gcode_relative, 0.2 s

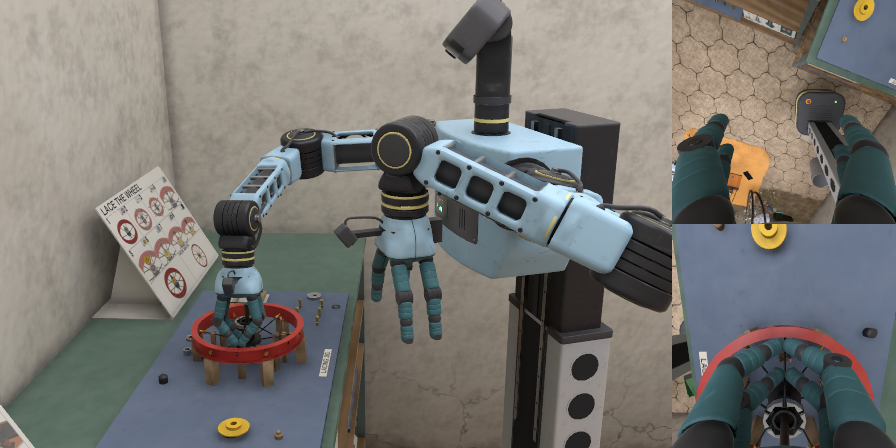R 517 -39 98, 6 18 -98, 95 -31 0, 0, tips 19 -7 131, 19 6 131, -19 9 131, -19 -7 131. L 331 341 293, 0 0 -100, 0 -100 0, 112, tips 19 66 131, 19 -66 131, -19 -66 131, -19 66 131. Base. Camera 616 1159 683, -22 -93 -30, -97 24 -2

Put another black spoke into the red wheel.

T1 G91 G1 X0.0 Y0.0 Z0.0 A0.0 B0.0 C0.0 S6.6
T1 M100 (thumb) 0.0 -5.2 0.2
T1 M100 (index) 0.0 6.7 0.5
T1 M100 (middle) 0.0 5.6 1.1
T1 M100 (ring) 0.0 -7.8 0.7
